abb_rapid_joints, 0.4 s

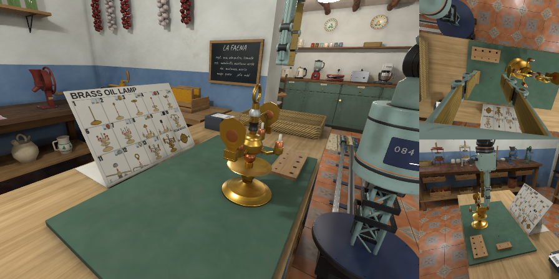R joints 43 18 113 1 48 -134, 494 -432 379, 1 0 -100, 100 0 1, 68. Torso joints 162. Camera 1180 -260 355, -79 -50 -35, -55 84 3
MoveAbsJ [43.2,18.3,112.9,0.7,48.2,-133.5], vmax, fine, tool0;
g_MoveTo 67.9;
Set_torso [162.1];

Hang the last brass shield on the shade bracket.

MoveAbsJ [44.4,17.2,113.9,0.1,49.1,-134.3], vmax, fine, tool0;
g_MoveTo 70.1;
